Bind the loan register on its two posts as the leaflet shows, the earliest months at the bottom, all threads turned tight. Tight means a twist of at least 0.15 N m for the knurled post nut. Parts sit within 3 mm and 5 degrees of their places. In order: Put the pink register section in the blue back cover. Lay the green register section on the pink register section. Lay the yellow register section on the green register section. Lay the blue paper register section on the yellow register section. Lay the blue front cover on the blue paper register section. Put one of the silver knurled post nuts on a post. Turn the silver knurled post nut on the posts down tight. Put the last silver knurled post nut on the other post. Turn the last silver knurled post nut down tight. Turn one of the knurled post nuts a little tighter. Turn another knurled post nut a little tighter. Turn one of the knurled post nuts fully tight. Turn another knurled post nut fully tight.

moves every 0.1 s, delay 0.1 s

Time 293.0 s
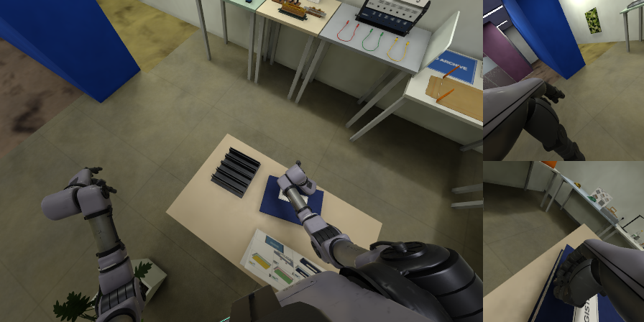C569 R589735302500600501594500465016t514529624i522559626m505560625r488543556l472539551e572653237 L360664292500599515570511430096t515512623i526395624m505394625r484394622l460398603e418642201

R499500499499510501500
R499500499499513501500
R499501499500512500500
R498501499500509500500
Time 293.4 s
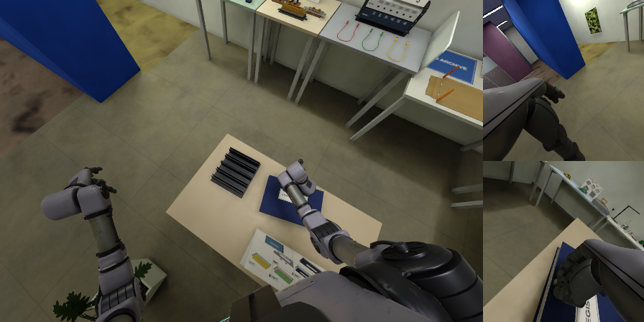C569 R589735302500600500588500452016t513529624i521559625m505560625r488543556l472539551e571652241 L360664292500599515570511430096t515512623i526395624m505394625r484394622l460398603e418642201

R498500498500507500500
R498500499500506501500
R498501499500506501500
R498501499500506500500
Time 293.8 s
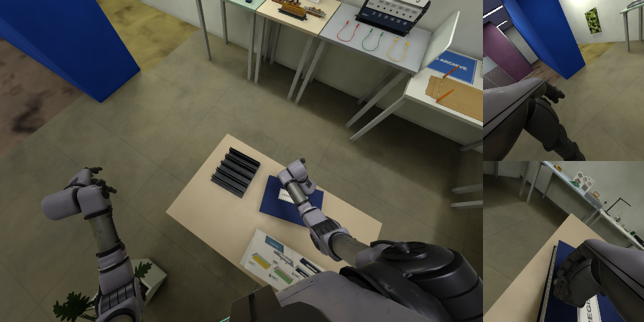C569 R589735302500600501583500444016t514529624i521559626m505560625r488543556l472539551e572652243 L361664292500599515570511430096t515512623i526395624m505394625r484394622l460398603e418642201

R498500499499506500500
R498500499499506500500
R498501499500506501500
R498501499500506501500t508527490l500501499
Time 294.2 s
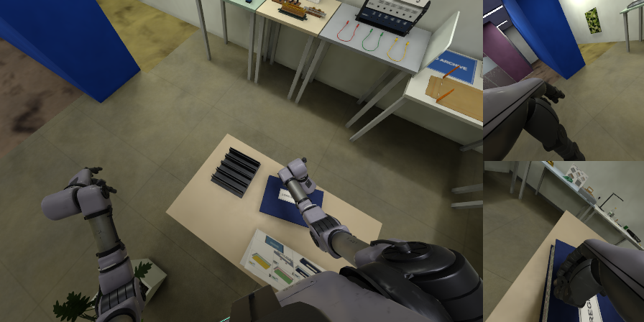C569 R589735302500600500578500438016t514529624i521559626m505560625r488543556l472539551e571652245 L360664292500599515570511430096t515512623i526395624m505394625r484394622l460398603e418642201

R498500499500506501500
R498500499500506500500
R498501499500510500500
R498501500500513500500
